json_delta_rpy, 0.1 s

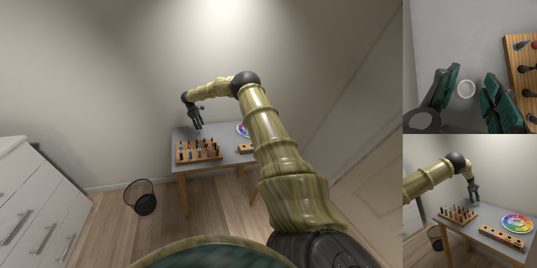R 906 -398 73, -25 -29 -93, -77 64 1, 46. Camera 128 -38 666, 71 -34 -62, -43 -90 0

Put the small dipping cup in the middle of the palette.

{"arm": {"position": {"x": 0.7, "y": 0.1, "z": -6.8}}}
